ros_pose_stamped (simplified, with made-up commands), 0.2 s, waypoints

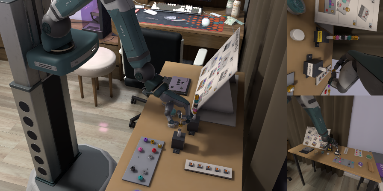R 658 -125 101, 39 -59 -71, 84 55 0, 3, tips 18 33 106, 18 59 108, 6 44 67. Camera 866 -936 828, -33 74 -58, 91 41 1
pose: {position: {x: 0.6583, y: -0.1248, z: 0.1014}, orientation: {x: 0.440, y: 0.813, z: -0.181, w: 0.335}}
gripper: {position: 0.0028}
thumb: {thumb_x: 0.0179, thumb_y: 0.0335, thumb_z: 0.1061}
index: {index_x: 0.0182, index_y: 0.0587, index_z: 0.1079}
middle: {middle_x: 0.0064, middle_y: 0.0439, middle_z: 0.0669}

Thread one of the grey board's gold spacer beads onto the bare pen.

pose: {position: {x: 0.6579, y: -0.1238, z: 0.0853}, orientation: {x: 0.439, y: 0.814, z: -0.181, w: 0.336}}
gripper: {position: 0.0010}
thumb: {thumb_x: 0.0173, thumb_y: 0.0344, thumb_z: 0.1052}
index: {index_x: 0.0185, index_y: 0.0564, index_z: 0.1068}
middle: {middle_x: 0.0064, middle_y: 0.0443, middle_z: 0.0663}
